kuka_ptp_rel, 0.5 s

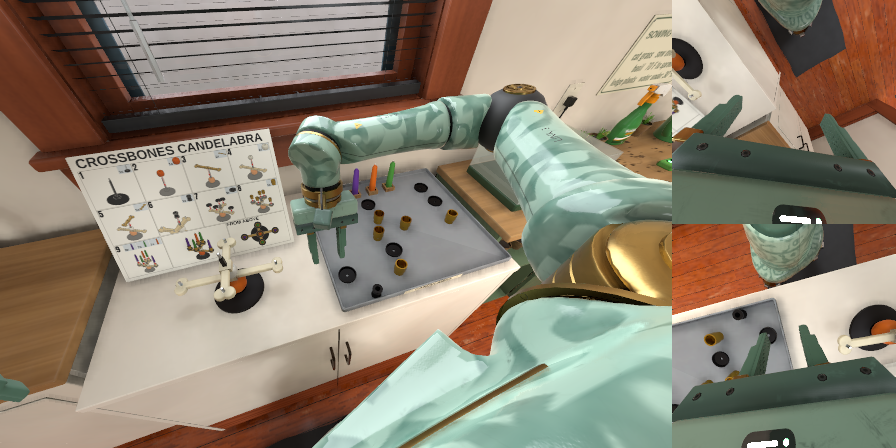R joints 97 53 -95 117 -112 102 51, 393 -205 149, -24 11 -97, 34 94 2, 42. L joints 102 62 -75 136 147 -126 146, 352 240 263, 0 0 -100, -45 89 0, 110. Torso joints 279. Base. Head -37 48. Camera 154 -47 552, 54 -40 -74, -60 -80 0

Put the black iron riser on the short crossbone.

R: PTP_REL {A1 -6.69, A2 15.50, A3 -4.37, A4 6.82, A5 -1.24, A6 -4.54, A7 -8.18}
L: PTP_REL {A1 -0.06, A2 0.01, A3 0.01, A4 -0.08, A5 -0.04, A6 -0.01, A7 -0.09}
